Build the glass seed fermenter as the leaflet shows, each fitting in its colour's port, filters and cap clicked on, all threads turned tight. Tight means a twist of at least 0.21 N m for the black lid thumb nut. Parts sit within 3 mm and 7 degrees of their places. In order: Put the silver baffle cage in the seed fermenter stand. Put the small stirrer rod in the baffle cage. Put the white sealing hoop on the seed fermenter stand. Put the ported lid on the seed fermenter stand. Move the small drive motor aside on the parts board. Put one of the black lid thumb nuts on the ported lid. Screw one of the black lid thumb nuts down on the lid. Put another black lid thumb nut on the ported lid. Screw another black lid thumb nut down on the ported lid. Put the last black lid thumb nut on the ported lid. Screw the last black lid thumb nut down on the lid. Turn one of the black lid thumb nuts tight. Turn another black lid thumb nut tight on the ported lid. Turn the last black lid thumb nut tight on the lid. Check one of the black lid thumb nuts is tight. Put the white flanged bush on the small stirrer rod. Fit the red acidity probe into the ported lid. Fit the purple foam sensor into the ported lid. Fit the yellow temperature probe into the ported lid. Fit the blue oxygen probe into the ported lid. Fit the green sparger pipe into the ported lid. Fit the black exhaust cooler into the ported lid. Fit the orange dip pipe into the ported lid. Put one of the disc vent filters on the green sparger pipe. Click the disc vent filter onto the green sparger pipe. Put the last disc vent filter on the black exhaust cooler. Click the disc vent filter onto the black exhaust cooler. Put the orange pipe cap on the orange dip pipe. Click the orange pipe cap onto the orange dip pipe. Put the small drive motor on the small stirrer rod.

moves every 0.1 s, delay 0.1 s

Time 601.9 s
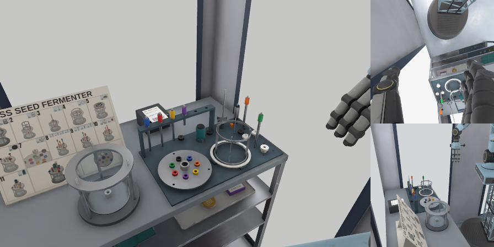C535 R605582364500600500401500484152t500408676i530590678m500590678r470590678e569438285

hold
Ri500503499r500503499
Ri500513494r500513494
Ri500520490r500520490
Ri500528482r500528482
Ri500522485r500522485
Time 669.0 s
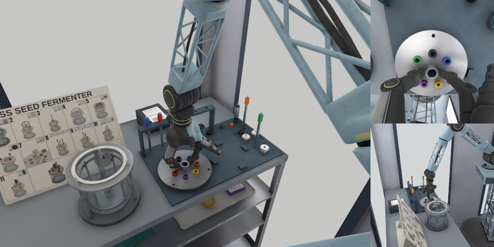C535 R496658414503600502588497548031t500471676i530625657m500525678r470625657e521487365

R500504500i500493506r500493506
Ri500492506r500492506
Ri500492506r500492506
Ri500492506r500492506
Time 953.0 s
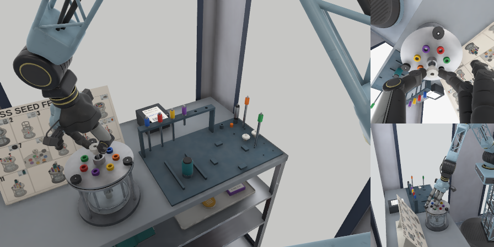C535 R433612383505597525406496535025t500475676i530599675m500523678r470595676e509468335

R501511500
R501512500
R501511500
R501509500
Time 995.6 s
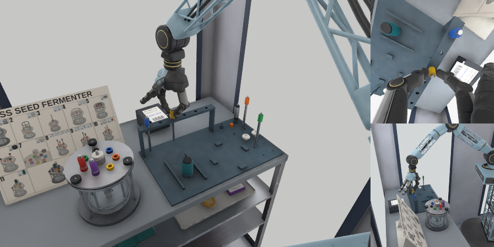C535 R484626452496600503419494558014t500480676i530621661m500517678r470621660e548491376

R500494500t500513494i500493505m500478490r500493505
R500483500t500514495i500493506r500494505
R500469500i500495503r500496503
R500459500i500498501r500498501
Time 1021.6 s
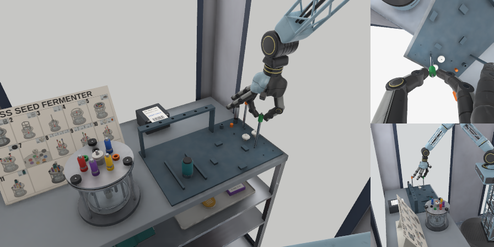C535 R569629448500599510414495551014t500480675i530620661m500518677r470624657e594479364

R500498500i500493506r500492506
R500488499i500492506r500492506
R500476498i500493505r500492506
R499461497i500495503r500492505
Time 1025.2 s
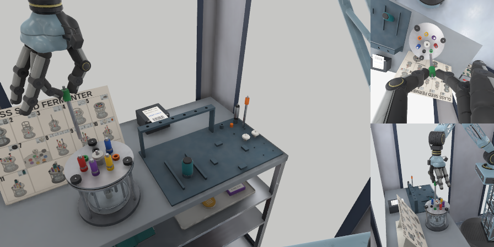C535 R423572387491600502435495424012t500481675i530603673m500516677r470599675e535472356

R501522500
R500513500
R501508500
R502505500
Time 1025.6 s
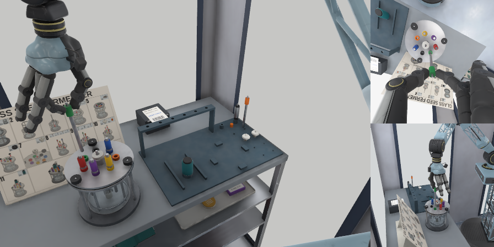C535 R423581386491600502435495424012t500481675i530603673m500516677r470599675e534474358

R501503500
hold
hold
hold
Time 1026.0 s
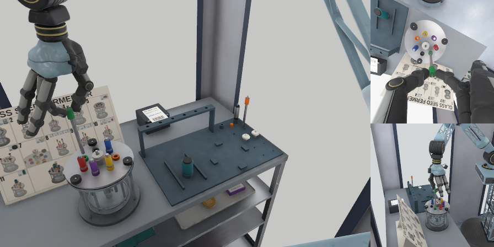C535 R423582386490600502435495424012t500481675i530603673m500516677r470599675e534474358

R501504501500500501500
R500509502499500501500
R500510502
R500508501
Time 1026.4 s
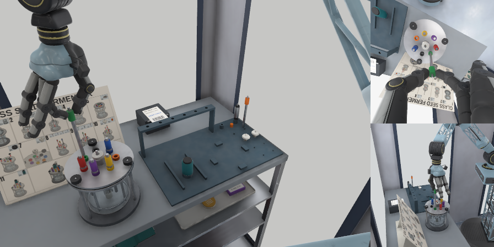C535 R423585387490599501435494424012t500481675i530603673m500516677r470599675e534475359

R500506499
R501505499
R500504500
hold
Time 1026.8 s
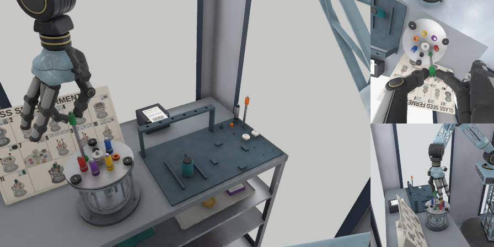C535 R423587387490599501435494424012t500481675i530603673m500516677r470599675e534476360

R500501500
hold
hold
hold
R501507500
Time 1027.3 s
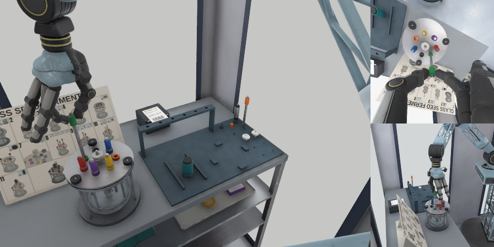C535 R423588387490599501435494424012t500481675i530603673m500516677r470599675e534476360

R501515500
R500523500
R500527499
R501530499
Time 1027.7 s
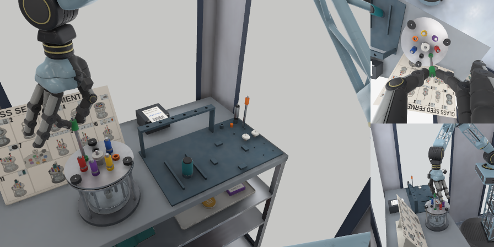C535 R423593387490599501435494424012t500481675i530603673m500516677r470599675e532478361

R501529500e496513510
R500529500
R500529500
R500526499
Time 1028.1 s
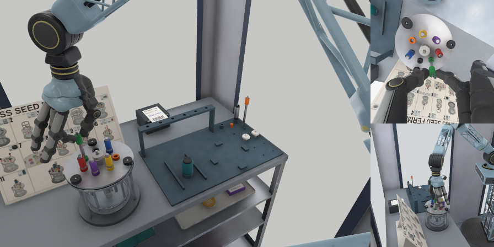C535 R423605387490599501435494424012t500481675i530603673m500516677r470599675e530483365

R501521499
R501515500
R500511500
R500508500
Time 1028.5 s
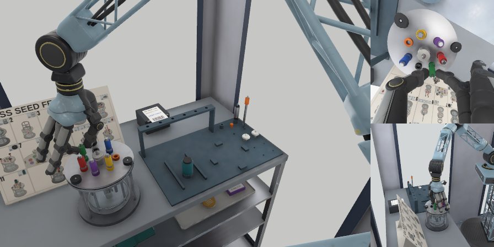C535 R423615387490599501435494424012t500481675i530603673m500516677r470599675e527487367

R500506500
R501504500
hold
R500501500
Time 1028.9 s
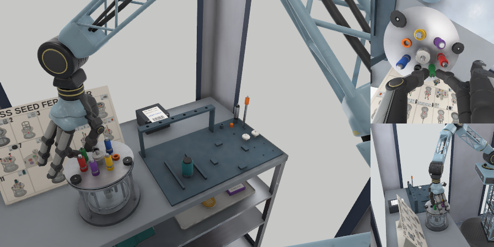C535 R423617387490599501435494424012t500482675i530603673m500517677r470599675e526488368

hold
hold
Rt500509497i500504498m500486495
Rt500503499i500501499m500495498
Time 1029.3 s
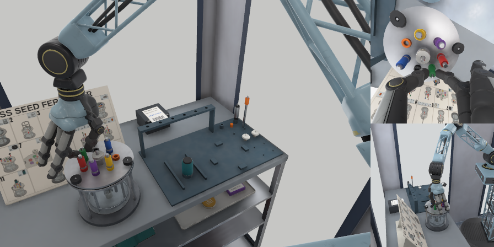C535 R423617387490599501435494424012t500482675i530603673m500517677r470599675e526488368

Rt500499500i500501500m500501500
Ri500499501
R500500500t500499500i500496503
Rt500499500m500500499
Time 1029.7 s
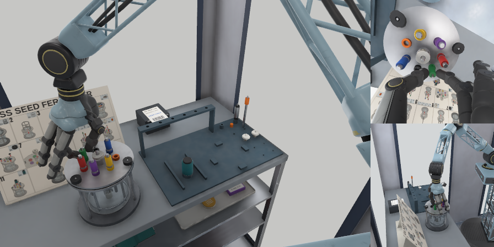C535 R423617387490599501435494424015t500480675i530604673m500519677r470599675e526488368

Rt500496500i500502499m500503500r500503498
Rt500496500m500504500
hold
Rt500497500i500509494r500512493
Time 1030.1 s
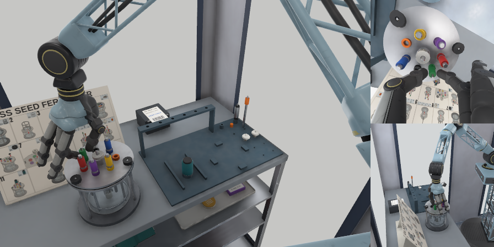C535 R423617387490599501435494424021t500477675i530603673m500521677r470601674e526488368

Ri500515489r500516490
Rt500498501i500512491m500501501r500516489
Rm500501501r500512491
Ri500513490r500509492
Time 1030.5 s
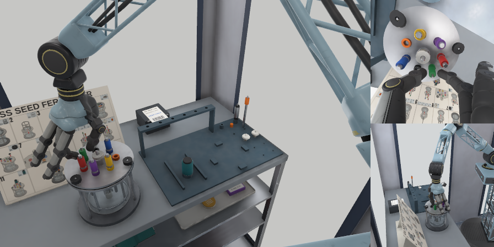C535 R423617387490599501435494424025t500475675i530613667m500523678r470616664e526488368

Rr500507494
R501497500t500498500m500502500
R503484500t500496500i500505496m500504500
R506469501i500503498
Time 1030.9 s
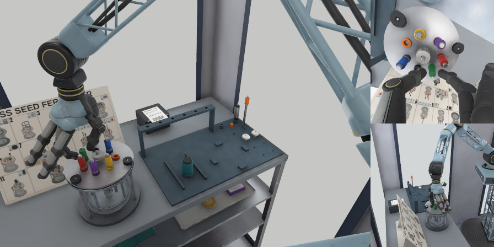C535 R423615387490599501435494424029t500473676i530623658m500525678r470624657e527487367

R513463508499499499500
R522469518498497498500t500499500
R533485530496495497500
R541498537496494496500e528511518
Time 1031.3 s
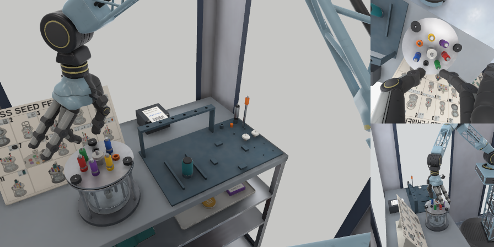C535 R431603393492600498438494422034t500470676i530624658m500528678r470625657e536482367

R545506539496494495500
R545507540496494494500
R545507539496494494500
R545507539497494494500
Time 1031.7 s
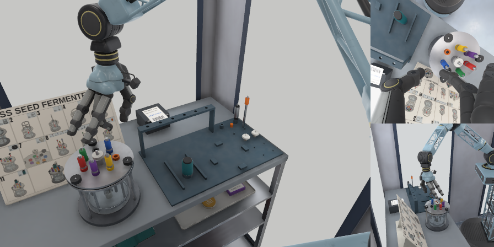C535 R450605409499600492445493417034t500470676i530624658m500528678r470625657e546488374

R545506539497494494500
R544506539497493494500
R544506539497493494500e516517513
R545507539498494494500e514517512
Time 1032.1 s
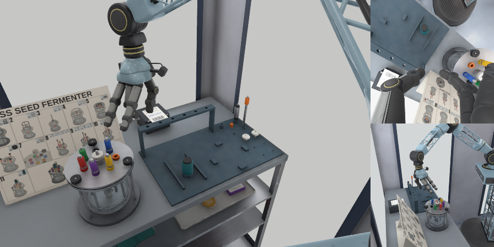C535 R468608425508599488453493412034t500470676i530624658m500528678r470625657e553494379

R545507539498494494500e512516511
R544506538498494494500e509516510
R544506539498494493500e507517510
R545506539498494493500
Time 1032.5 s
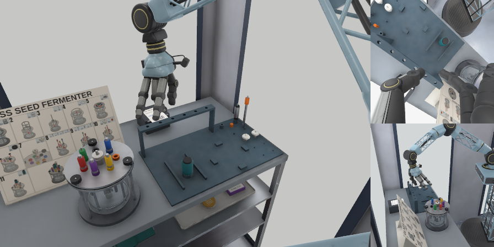C535 R484610439516598486459494409034t500470676i530624658m500528678r470625657e557499383

R545507538498493493500
R544506538499493494500
R544507538499494494500
R545506539499494493500
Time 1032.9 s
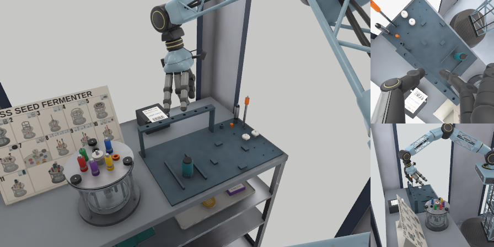C535 R504613457526595485468494406034t500470676i530624658m500528678r470625657e560508388

R545507539499493493500e501522510
R544506539500493493500e501523510
R545507538500494493500
R544507538500494493500
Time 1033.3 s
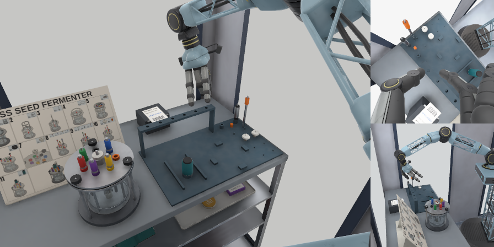C535 R521615471535593485475494403034t500470676i530624658m500528678r470625657e560515391

R543507539500493493500
R543508538500493493500
R537518531500494494500
R528529522501496495500
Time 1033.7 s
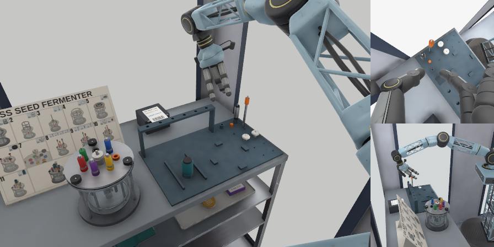C535 R540619488544589487484494402034t500470676i530624658m500528678r470625657e558530396

R521537511
R517538503501499499500e510519505
R513531499
R509522499
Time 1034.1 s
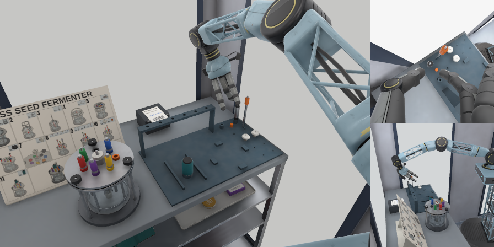C535 R548633491546588488485494401034t500470676i530624658m500528678r470625657e560539398

R504512499
R503508499
R503504500
R502503500
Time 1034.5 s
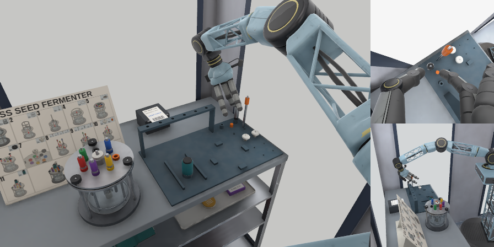C535 R549638490547588489486495401034t500470676i530624658m500528678r470625657e561540398

hold
hold
R500500500
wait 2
R505509500
R509518500
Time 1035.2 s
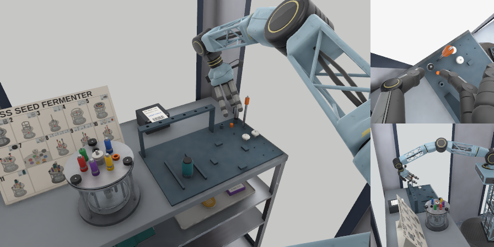C535 R550638491546588489486495401034t500470676i530624658m500528678r470625657e561540398

R510521500
R507516500
R504510499
R503506499
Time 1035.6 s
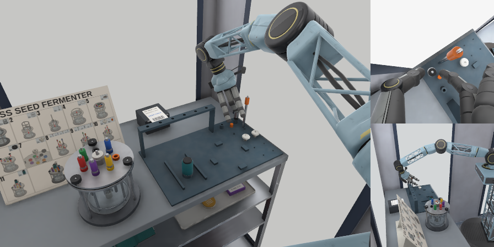C535 R553646491547588489486495401034t500470676i530624658m500528678r470625657e563544399

R502504500
R501502500
R501501500
hold
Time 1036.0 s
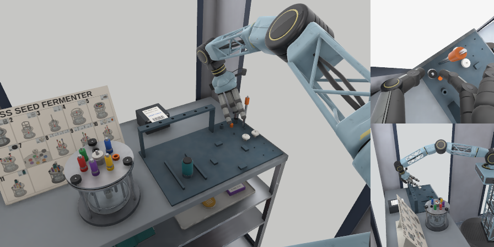C535 R554647491547588489486495401034t500470676i530624658m500528678r470625657e563545399

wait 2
Rt500502500m500498500
Rt500505500m500495500
hold
Rt500505500m500495500
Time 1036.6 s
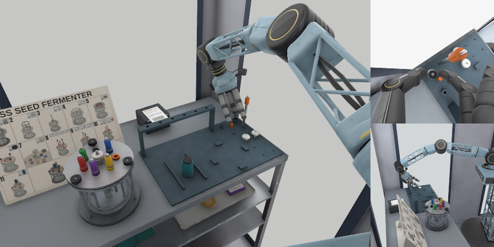C535 R554647491546588489486495401027t500473676i530624658m500524678r470625657e563545399

Rt500505500m500495500
Rt500505500m500495500
Rt500505500m500495500
Rt500502499m500496498
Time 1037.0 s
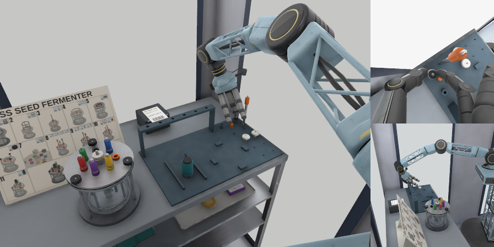C535 R554647491546588489486495401020t500477676i530624658m500521679r470625657e563545399

Rt500507497i500498502m500488495r500495504
Rt500512495i500494505m500480491r500493506
R500499500t500514494i500491508m500479491r500493506
R500490500t500514495i500491507m500479492r500492506
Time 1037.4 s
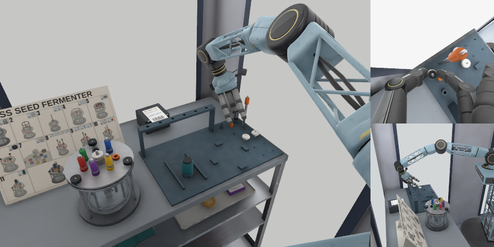C535 R554647491546588489486495401017t500478676i530620661m500519677r470620661e563545399

R499481500i500492506r500492506
R498474499i500493505r500492506
R495473498r500492505e502484497
R490468497m500479491r500492505e501481496
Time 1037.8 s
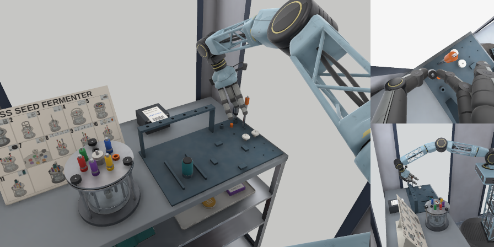C535 R554640490546588489486495401016t500479675i530608670m500519678r470611668e563541398

R487461496i500501499r500492505e498477495
R488453496r500492505e496474494
R490448497e497474493
R489446495500504500500
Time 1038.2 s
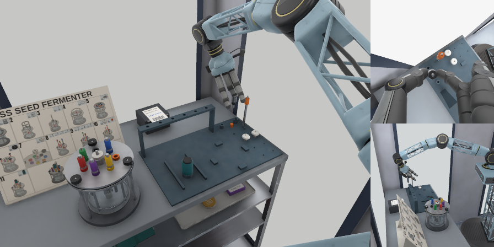C535 R548620489546588489486496401016t500479675i530604673m500519678r470601674e563528395

R484449489500509500500
R472463480500516500500
R461480472499522499500
R454492467499527499500
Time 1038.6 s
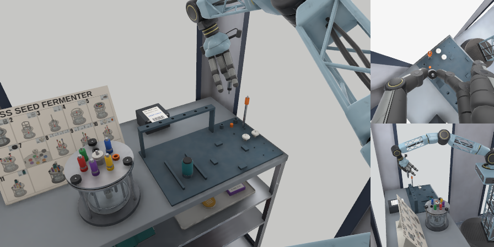C535 R538605481543588481466496406016t500479675i530603673m500519678r470599675e558521393

R452495466499528500500
R454495465499528500500e488501500
R454495465499528500500e492499499
R453496466499528500500
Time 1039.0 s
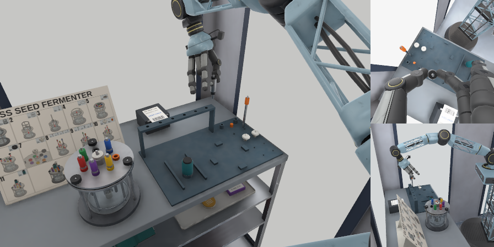C535 R521603468535588468437496422016t500479675i530603673m500519678r470599675e553521392

R453496465499528501500
R453495465499528501500
R454496465499529501500
R453496465499529501500
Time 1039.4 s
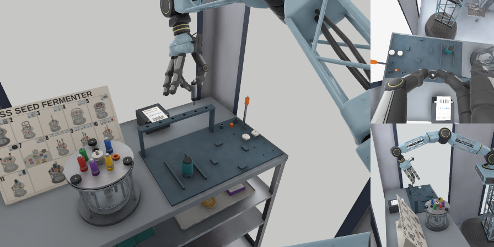C535 R502601454520588457412496452016t500479675i530603673m500519678r470599675e551517391

R453495464499528501500
R454495464499528501500e507480492
R454495464499528501500e508479490
R454495464499529501500e507476488
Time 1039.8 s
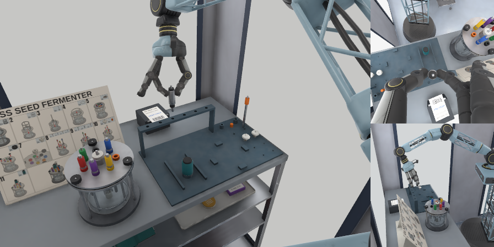C535 R483599439502588452401496489016t500479675i530603673m500519678r470599675e552509387

R453495464500529501500e505473486
R453495464500528501500
R454495464500528501500
R454495464500528501500
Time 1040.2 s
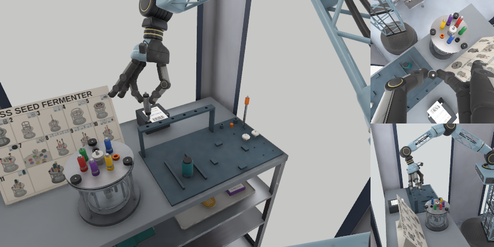C535 R461597423482588456405496532016t500479675i530603673m500519678r470599675e553495380

R454495463500529501500
R454495463500528501500
R455496464500527501500
R459497468500524501500
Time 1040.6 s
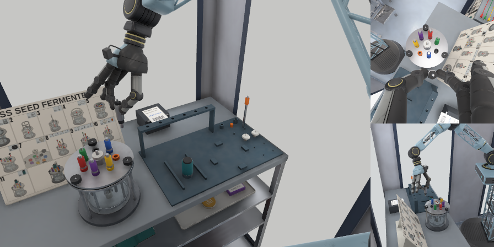C535 R445595410468588465421496561016t500479675i530603673m500519678r470599675e551486373

R467501474500520501500
R480507484500513501500
R491513493500506501500
R498513499500502500500
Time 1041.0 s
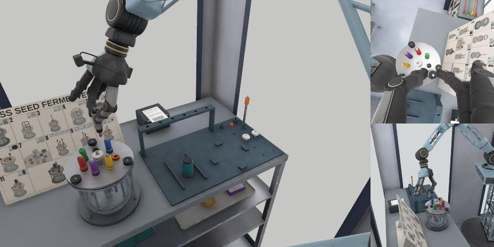C535 R433597401460588474438495579016t500479675i530603673m500519678r470599675e545479366

R500510500500501500500
R500505499
R500503499
hold
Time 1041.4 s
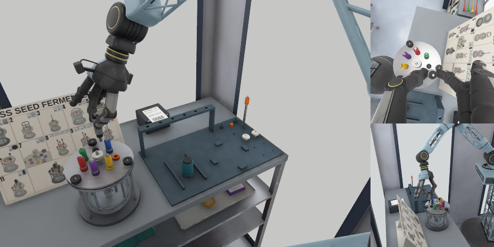C535 R433600401460588474439495579016t500479675i530603673m500519678r470599675e544480367

hold
hold
R498501497
R496502493501500500500
R494503491
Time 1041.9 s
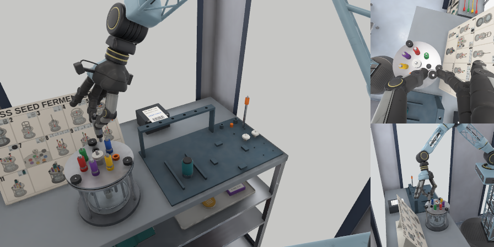C535 R432601401460588474439495579016t500479675i530603673m500519678r470599675e544480367

R494503491
R494504492
R495504492501500499500
R496504493
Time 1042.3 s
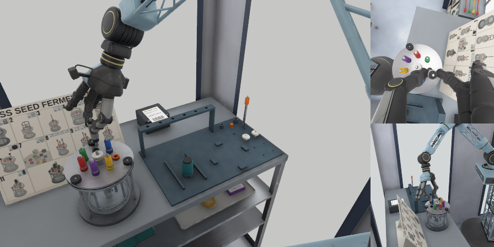C535 R430603397460588475439495579016t500479675i530603673m500519678r470599675e541480366

R498505496
R500506499
R500505501
R500503500
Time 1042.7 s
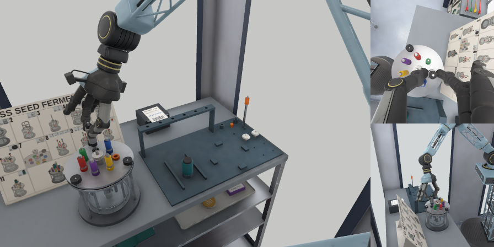C535 R429605395461589476439495579016t500479675i530603673m500519678r470599675e540480366

R500502500
hold
hold
hold
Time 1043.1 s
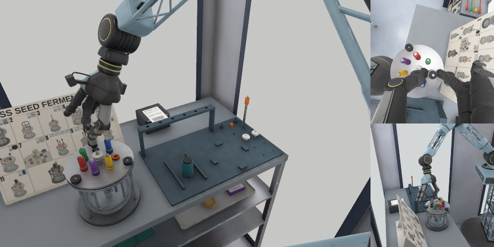C535 R429606395461589476439494579016t500479675i530603673m500519678r470599675e540480366

R500504500
R501507500
R501508500
R500506500
R500504500
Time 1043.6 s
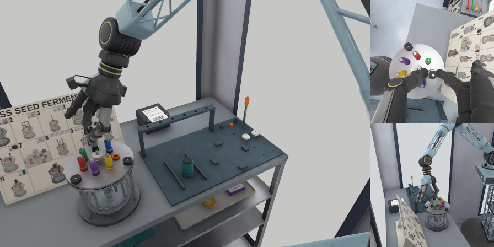C535 R429608395461589476439495579016t500479675i530603673m500519678r470599675e539482367

R500503500
hold
hold
hold
